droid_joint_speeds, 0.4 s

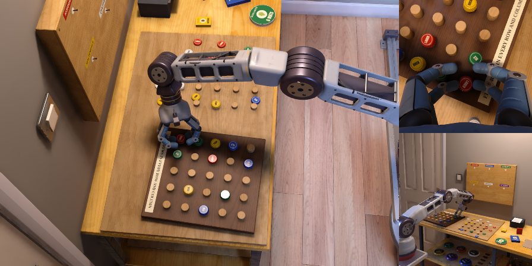R joints 5 67 39 26 89 -29, 1033 46 44, -18 46 -87, 94 34 -1, 25, tips 18 -21 131, 18 20 131, -18 21 131, -18 -20 131. Torso joints 354. Base. Camera 821 720 1370, 11 -47 -88, -99 -11 -6

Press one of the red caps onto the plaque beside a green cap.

[0.00, -0.03, -0.01, 0.00, 0.03, 0.02, 0.76, 0.000, 0.000, 0.000, 0.000, 0.000, 0.000, 0.000, 0.005, 0.000, 0.000, -0.005, 0.000, 0.000, 0.000, 0.000, 0.000]
